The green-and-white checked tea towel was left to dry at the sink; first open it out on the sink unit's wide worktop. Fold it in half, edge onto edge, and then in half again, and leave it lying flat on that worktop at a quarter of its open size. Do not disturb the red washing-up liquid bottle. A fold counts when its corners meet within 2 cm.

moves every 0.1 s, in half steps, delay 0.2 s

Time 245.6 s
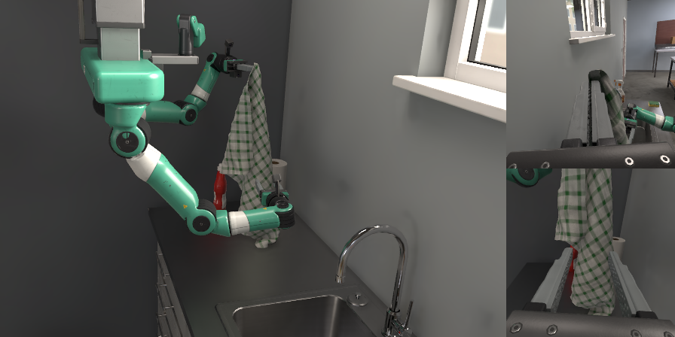C519 R520654656481496598598500519050e473659589 L509569707561496421421500439002e442617730

hold
hold
hold
hold
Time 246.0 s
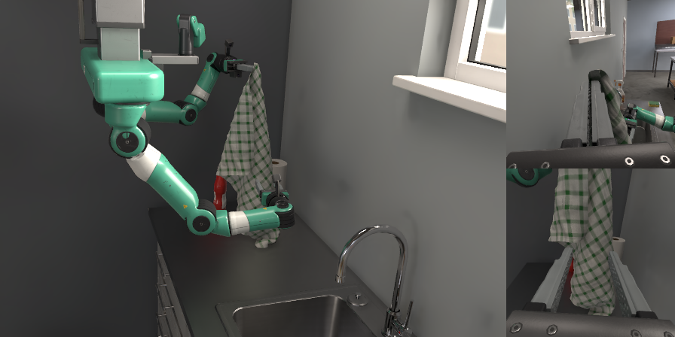C519 R520654656481496598598500519050e473659589 L509569707561496421421500439002e442617730

hold
hold
hold
hold
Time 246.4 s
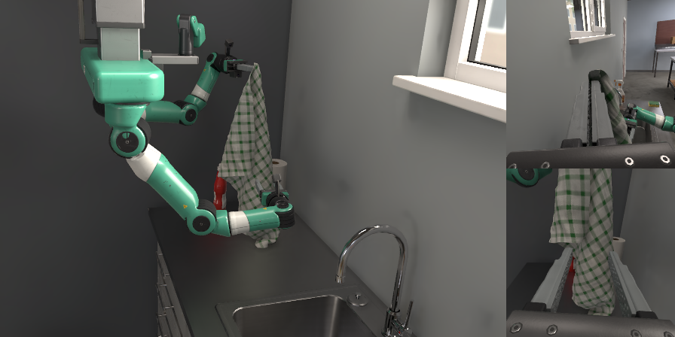C519 R520654656481496598598500519050e473659589 L509569707561496421421500439002e442617730

hold
hold
hold
hold
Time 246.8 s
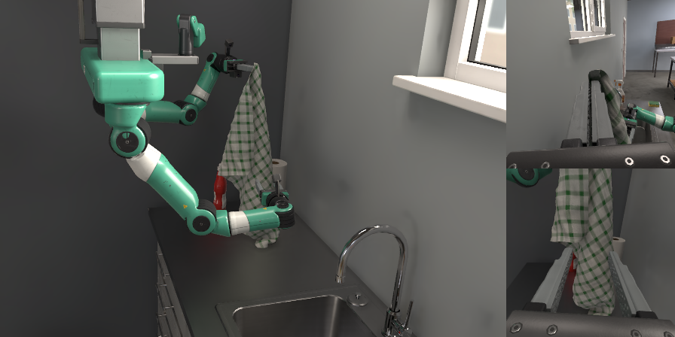C519 R520654656481496598598500519050e473659589 L509569707561496421421500439002e442617730

hold
hold
hold
hold
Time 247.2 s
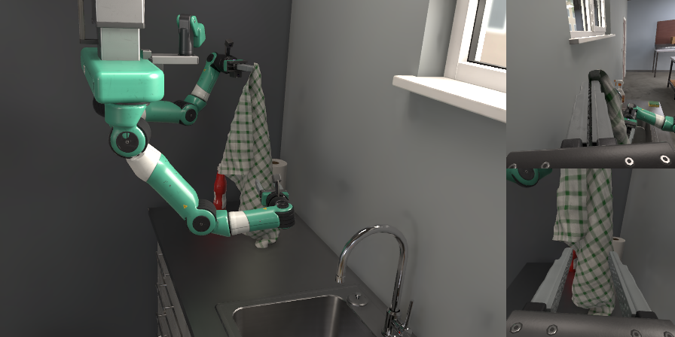C519 R520654656481496598598500519050e473659589 L509569707561496421421500439002e442617730

hold
hold
hold
hold
